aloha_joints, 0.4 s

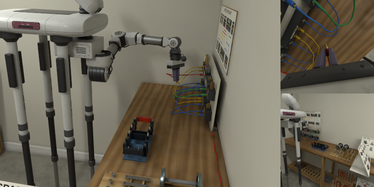R joints -91 109 84 106 66 82 24, 653 250 205, 13 -11 -99, -64 -77 0, 12. Torso joints 688. Base. Camera 668 -1312 717, -14 92 -37, 99 16 4
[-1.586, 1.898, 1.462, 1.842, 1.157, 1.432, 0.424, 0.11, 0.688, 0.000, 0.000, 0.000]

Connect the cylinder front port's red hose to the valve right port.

[-1.579, 1.892, 1.460, 1.840, 1.218, 1.235, 0.051, 0.00, 0.689, 0.000, 0.000, 0.000]
